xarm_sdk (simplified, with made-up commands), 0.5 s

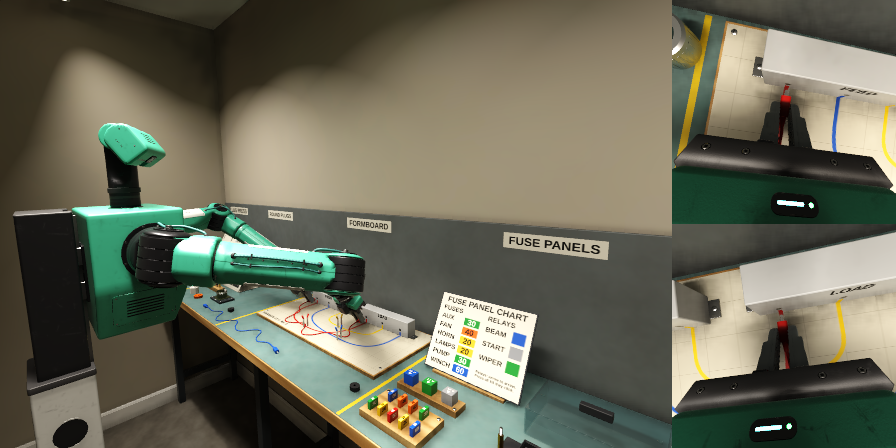R 738 -190 41, 55 0 -84, 0 -100 0, 12. L 738 111 42, 55 1 -84, 1 -100 0, 12. Base. Camera -134 -1051 563, 66 74 -13, 74 -67 -3
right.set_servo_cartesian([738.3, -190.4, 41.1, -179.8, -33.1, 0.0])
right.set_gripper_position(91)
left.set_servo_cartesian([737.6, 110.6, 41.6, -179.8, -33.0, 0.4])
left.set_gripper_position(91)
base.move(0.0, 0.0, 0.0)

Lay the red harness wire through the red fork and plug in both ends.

right.set_servo_cartesian([763.2, -190.2, 42.3, -179.8, -33.1, -0.1])
right.set_gripper_position(1)
left.set_servo_cartesian([761.6, 111.3, 41.5, -179.9, -33.1, 0.4])
left.set_gripper_position(0)
base.move(-0.5, 0.0, 0.0)
